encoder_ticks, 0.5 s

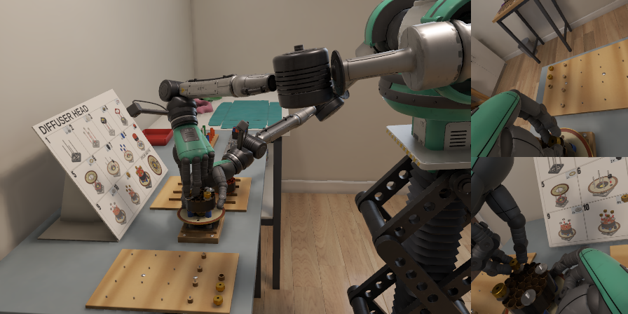R joints 42 25 -67 85 31 -17 85, 528 96 878, 1 86 -51, 100 -1 1, 44, tips 18 6 125, 16 87 126, 6 44 72, -10 41 64, -21 39 58. L joints 84 6 -94 46 72 -114 156, 548 136 933, 0 0 -100, 46 -89 0, 7, tips 16 -35 124, 24 -56 125, 7 -58 125, -10 -43 56, -22 -42 51. Torso joints 312. Base. Camera 372 929 1296, 9 -94 -34, -100 -8 -2
2526,2337,1288,3012,2402,1857,3017,44,18,6,125,16,87,126,6,44,72,-10,41,64,-21,39,58,3007,2116,980,2567,2868,747,3820,7,16,-35,124,24,-56,125,7,-58,125,-10,-43,56,-22,-42,51,312,0,0,2048

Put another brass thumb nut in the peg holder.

2527,2336,1285,3009,2404,1856,3016,44,15,7,125,15,87,126,6,44,72,-10,41,63,-21,39,58,3017,2021,959,2345,2961,732,3898,0,16,-46,121,22,-52,123,6,-51,122,-11,-42,56,-22,-42,51,311,0,0,2048
